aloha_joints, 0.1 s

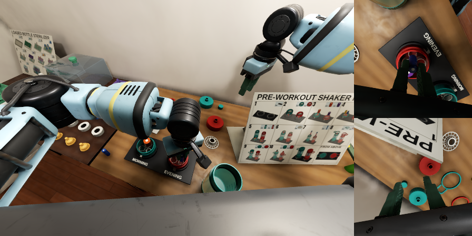R joints 123 48 -88 90 96 -99 10, 540 -297 230, 0 0 -100, -53 85 0, 38. L joints 111 9 -94 113 87 -86 122, 340 -31 105, -1 0 -100, -30 95 0, 16. Torso joints 434. Base. Camera 175 -4 519, 63 -4 -77, -6 -100 0
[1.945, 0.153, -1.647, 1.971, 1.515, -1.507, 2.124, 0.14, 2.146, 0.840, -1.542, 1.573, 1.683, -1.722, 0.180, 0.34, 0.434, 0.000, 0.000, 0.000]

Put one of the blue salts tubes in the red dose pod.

[1.918, 0.147, -1.675, 1.957, 1.485, -1.494, 2.119, 0.08, 2.146, 0.840, -1.542, 1.573, 1.683, -1.722, 0.180, 0.34, 0.434, 0.000, 0.000, 0.000]
